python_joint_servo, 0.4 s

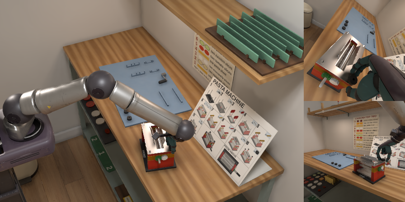R joints 32 67 0 56 37 73 -123, 597 -219 132, -1 -1 -100, 27 96 -1, 34, tips 16 23 124, 24 71 125, 6 71 125, -10 41 66, -21 39 60. Torso joints 842. Base. Camera 64 -1123 1290, 33 68 -65, 89 -45 -1
arm.servo_j([0.562, 1.172, -0.008, 0.978, 0.645, 1.275, -2.147])
arm.gripper.move(0.034)
arm.move_thumb(0.016, 0.023, 0.124)
arm.move_index(0.024, 0.071, 0.125)
arm.move_middle(0.006, 0.071, 0.125)
arm.move_ring(-0.010, 0.041, 0.066)
arm.move_little(-0.021, 0.039, 0.060)
torso.move(0.842)
base.move(0.000, 0.000, 0.000)

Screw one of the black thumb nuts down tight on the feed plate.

arm.servo_j([0.564, 1.174, -0.005, 0.977, 0.648, 1.276, -2.141])
arm.gripper.move(0.028)
arm.move_thumb(0.015, 0.027, 0.124)
arm.move_index(0.024, 0.067, 0.125)
arm.move_middle(0.006, 0.066, 0.125)
arm.move_ring(-0.010, 0.041, 0.065)
arm.move_little(-0.022, 0.039, 0.059)
